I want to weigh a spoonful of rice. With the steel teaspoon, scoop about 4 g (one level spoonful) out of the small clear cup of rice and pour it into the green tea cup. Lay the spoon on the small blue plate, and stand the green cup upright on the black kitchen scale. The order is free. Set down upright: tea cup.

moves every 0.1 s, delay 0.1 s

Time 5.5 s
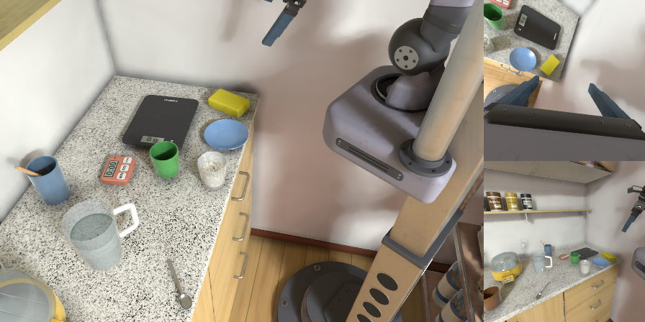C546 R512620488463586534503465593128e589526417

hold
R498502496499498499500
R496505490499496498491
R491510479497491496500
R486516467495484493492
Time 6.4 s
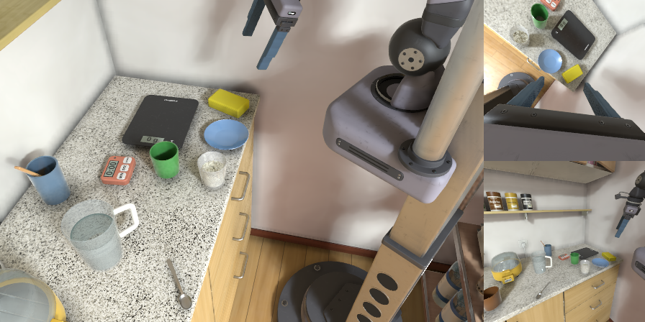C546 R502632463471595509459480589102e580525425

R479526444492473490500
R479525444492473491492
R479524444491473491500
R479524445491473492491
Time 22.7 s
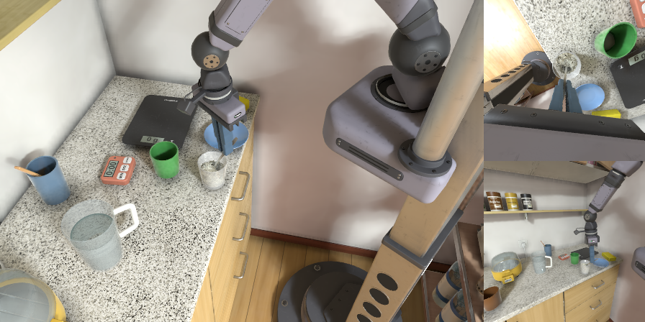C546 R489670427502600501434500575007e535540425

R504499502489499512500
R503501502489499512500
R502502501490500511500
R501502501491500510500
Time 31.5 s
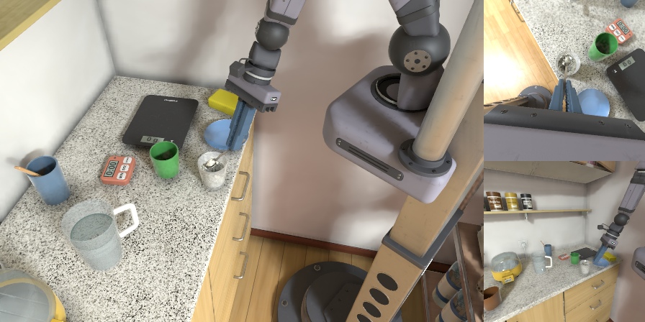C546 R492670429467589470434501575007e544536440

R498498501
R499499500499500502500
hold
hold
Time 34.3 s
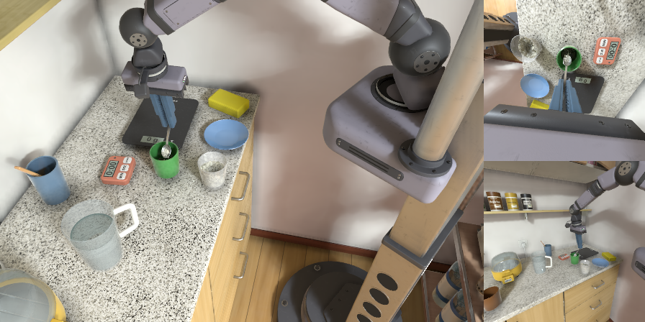C546 R452660437507594533402501519007e516561420

R495493487526500496500
R496494487524500497500
R497495488520500497500
R499497492514500498500
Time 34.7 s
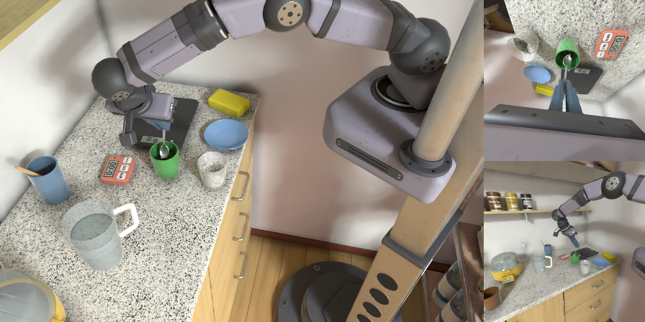C546 R451657432511579560402500519007e512577406

R500499495509500499500
R501500498504500499500
hold
R500500500
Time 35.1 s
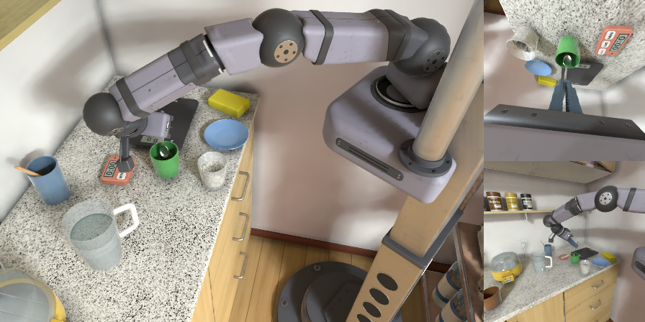C546 R451657430513571569402500519007e511583403

hold
R500499500
R500496501
R500493503499501500500
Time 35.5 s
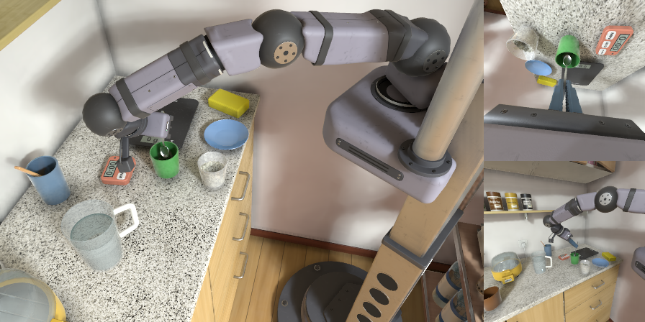C546 R451656430513571569402500519007e511583403

R503488505496503501500
R507484507494505502500
R514484510492509503500
R520486512490513504500
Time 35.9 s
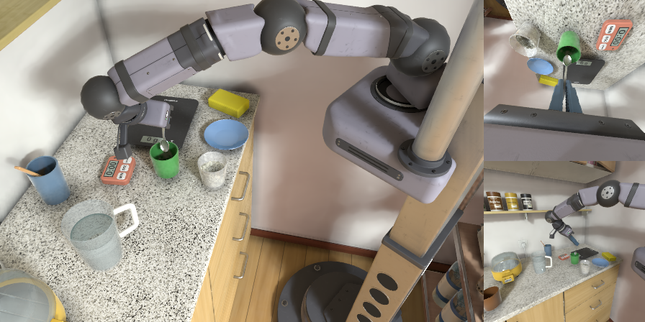C546 R453651432515576564403499524007e513573407

R527492513488517505500
R531498512487519505500
R530501510488518505500
R526503507490516504500
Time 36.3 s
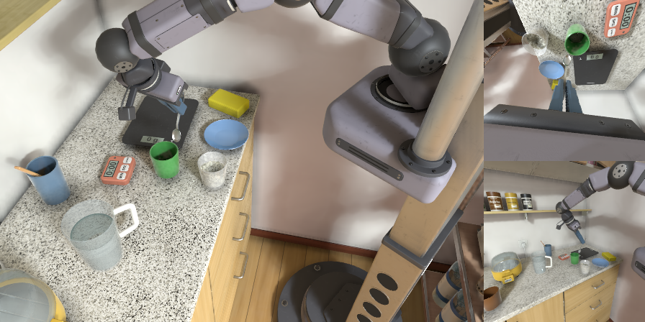C546 R466648438523588542414498551007e520557417

R518503505493512503500
R511502503496507502500
R505500501498503501500
hold
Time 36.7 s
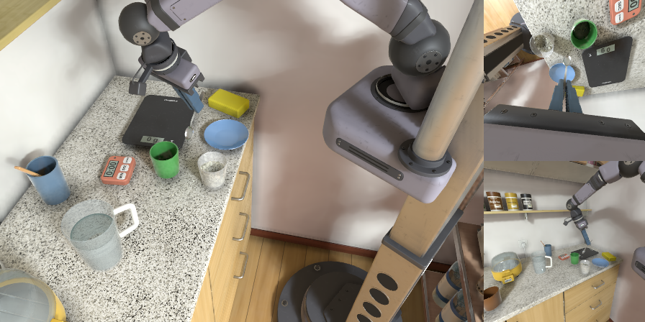C546 R472649440525591532421500561007e523552421

hold
hold
R504503505498500502500
R509508511494502505500
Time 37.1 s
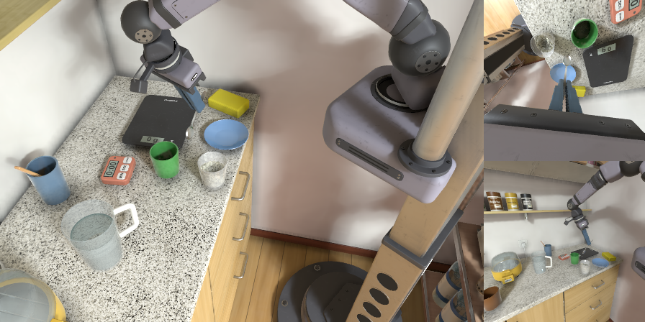C546 R472650440524592531421500561007e524551422

R517514519489504509500
R524521526484505512500
R529528528480507516500
R531531528479508518500
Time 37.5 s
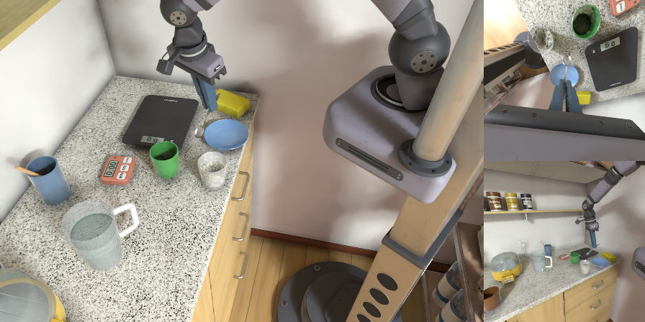C546 R483660452505600504427501568007e535541433

R528531525482508517500
R523529522486508516500
R517528518488506514500
R514527516490505512500
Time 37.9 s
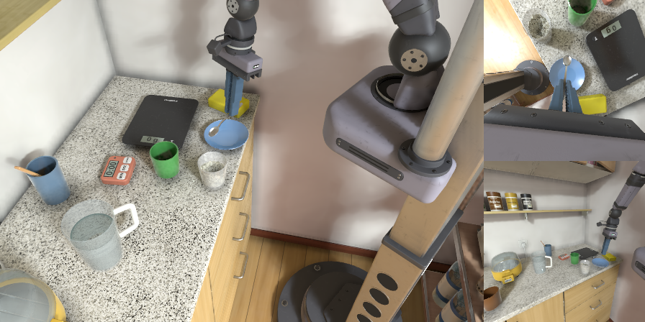C546 R492671460485598485434501575007e542540448

R509526511492503510500
R505525507494502508500
R501520504496501506500
R500513503498500504500
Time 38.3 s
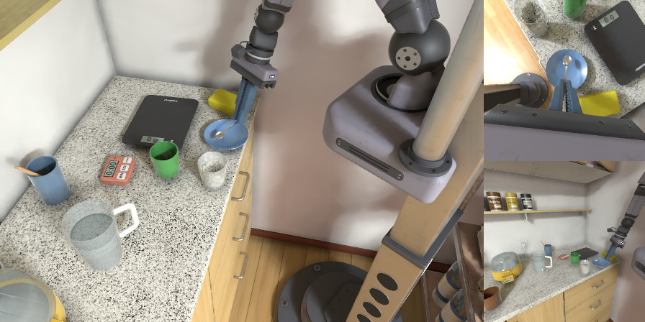C546 R495682464472593477438501578007e540546459

R500506501
hold
hold
hold
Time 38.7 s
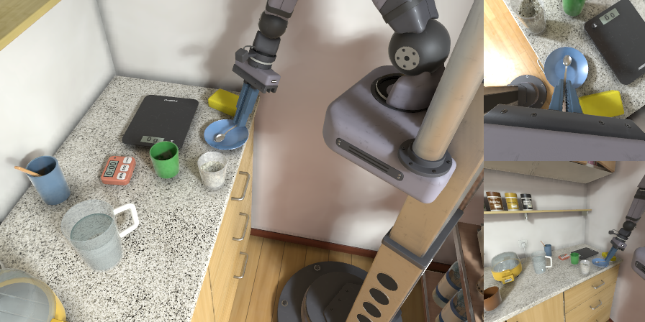C546 R495683464471593476437500578007e540548460

hold
R499502500
R499504500
R499505500
R499505500
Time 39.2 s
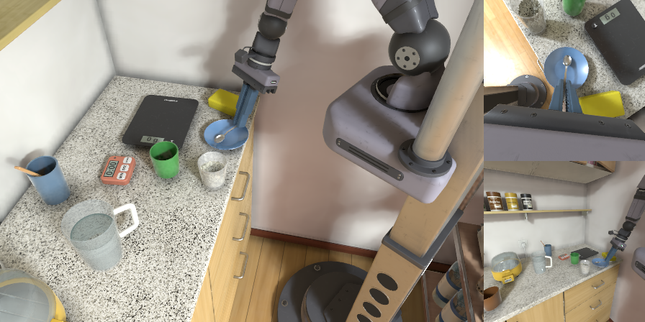C546 R495684464471593476437500578007e539549461

R500504500
hold
R500500500
hold
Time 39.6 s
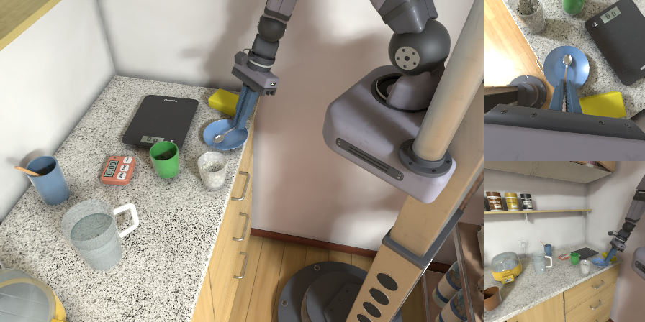C546 R495685464471593476437500578007e539549461

hold
hold
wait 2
R500500500500500500513
hold
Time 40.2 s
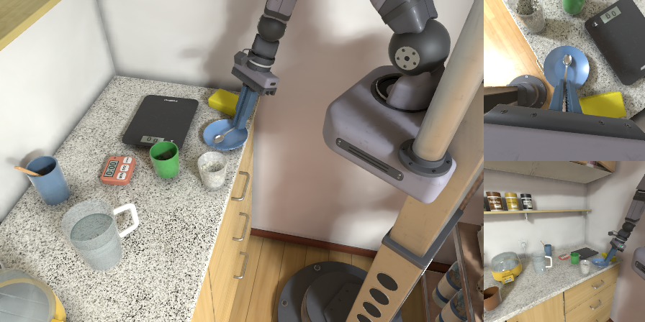C546 R495685464471593476437500578020e539549461

hold
hold
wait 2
R500496500
R499490499500501501500
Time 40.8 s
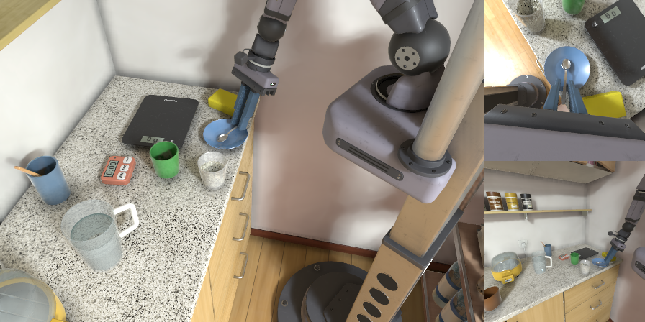C546 R495685464471593476437500578020e539549461

R494482495499502501500
R488476490499503502504
R480471484499505503500
R474468478498507504516
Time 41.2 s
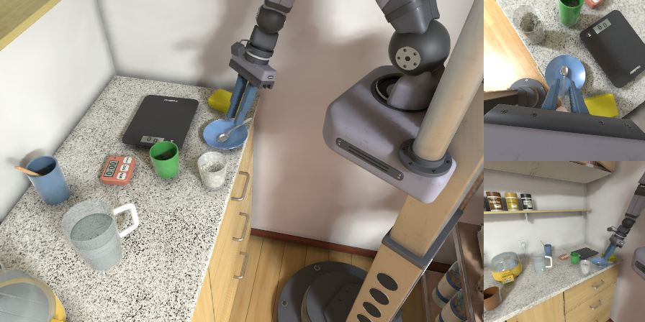C546 R488673459466591477442499582038e542543454

R467472473497507505500
R463479469496508505527
R459488466496509506500
R457494465497509506527
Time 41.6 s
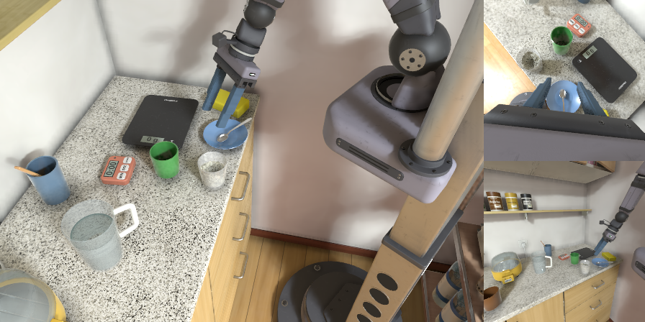C546 R474666447458588478452499588067e541539445

R457498464497508506500
R458500465497508506520
R463502469497508505500
R470502474497507504506
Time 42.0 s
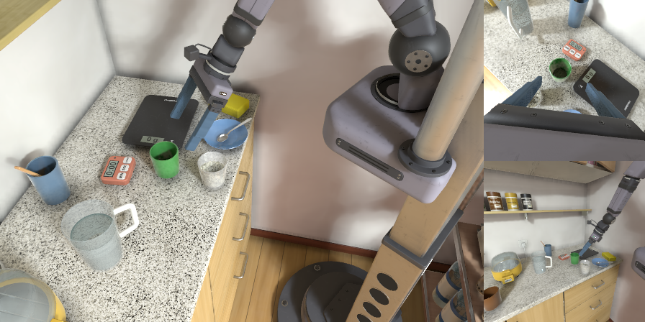C546 R456666431448583480464500593120e534542437

R479501482498504504500
R487500489499502503500
R493500495
hold
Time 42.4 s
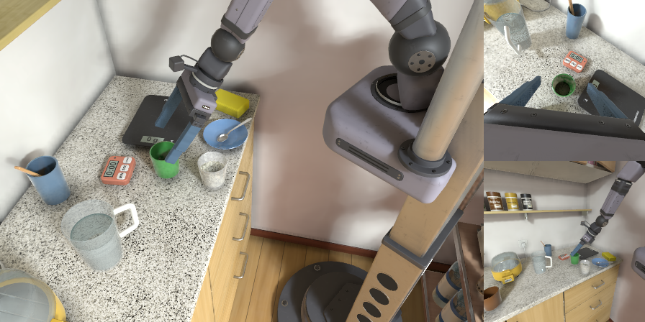C546 R451666427445582481467500595120e531544433

R500500501500500500500
hold
hold
R498505499500500500497
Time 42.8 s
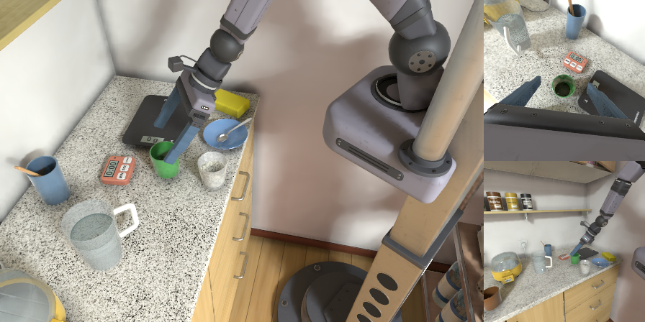C546 R451666427445582481467500595120e531544433

R496512499
R492522499500500500491
R489530499500500500478
R490532498
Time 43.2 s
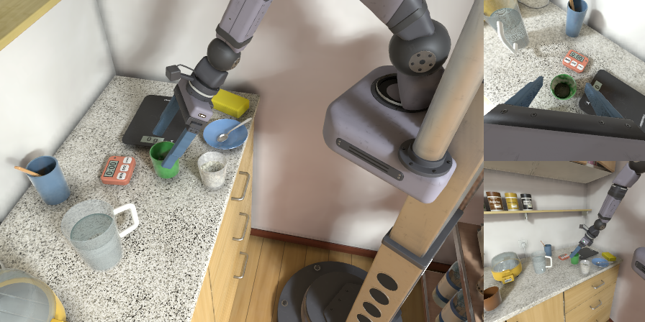C546 R447677426446582481467500595095e524551434

R491528498500500500493
R494519499
R497511500
R499504500
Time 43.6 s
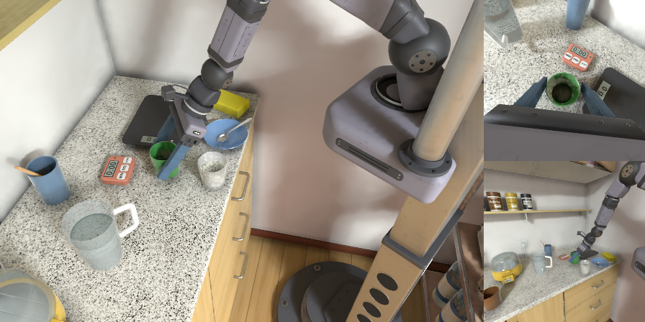C546 R445684426446582481467500594088e519558434

hold
hold
R500500500501500500473
hold
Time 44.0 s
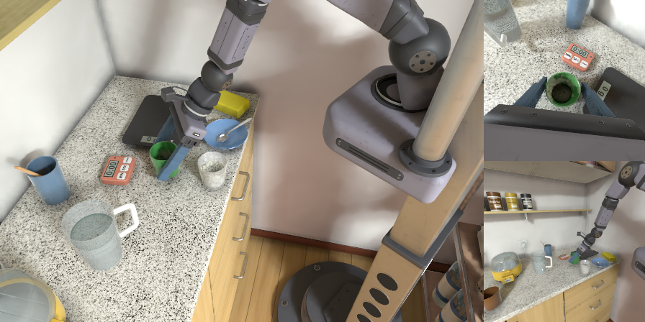C546 R445684426446582481467500594071e519558434

R500500500500500500500
hold
hold
hold
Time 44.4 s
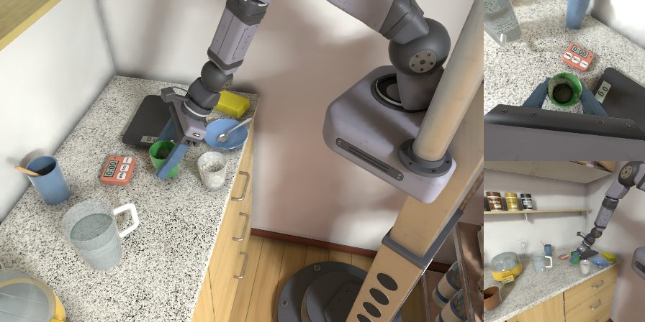C546 R445684426446582481467500595069e519558434

R500500500500500500490
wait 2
R500495500500501500500
R500488502
R499480508500502500500
